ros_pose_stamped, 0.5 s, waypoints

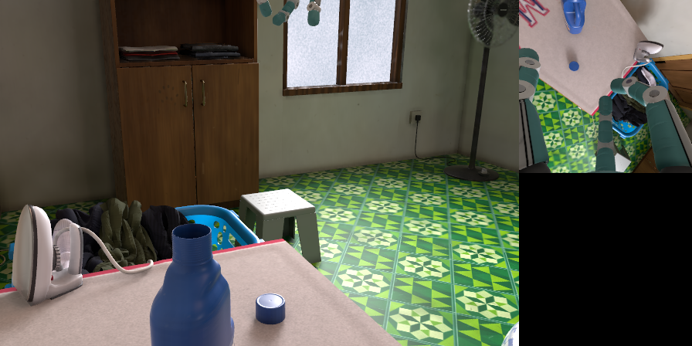R 807 -252 564, 49 4 -87, 26 -96 11, 64, tips 0 -89 144, 14 8 147, -14 8 147. Camera 1183 558 557, -37 -88 -29, -92 39 0
pose: {position: {x: 0.8073, y: -0.2516, z: 0.5637}, orientation: {x: 0.957, y: 0.142, z: 0.253, w: 0.017}}
gripper: {position: 0.0643}
thumb: {thumb_x: 0.0000, thumb_y: -0.0886, thumb_z: 0.1442}
index: {index_x: 0.0138, index_y: 0.0080, index_z: 0.1465}
middle: {middle_x: -0.0138, middle_y: 0.0080, middle_z: 0.1465}

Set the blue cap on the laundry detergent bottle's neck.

pose: {position: {x: 0.8151, y: -0.2523, z: 0.4191}, orientation: {x: 0.961, y: 0.032, z: 0.276, w: -0.010}}
gripper: {position: 0.0638}
thumb: {thumb_x: 0.0000, thumb_y: -0.0882, thumb_z: 0.1446}
index: {index_x: 0.0138, index_y: 0.0082, index_z: 0.1468}
middle: {middle_x: -0.0138, middle_y: 0.0082, middle_z: 0.1468}
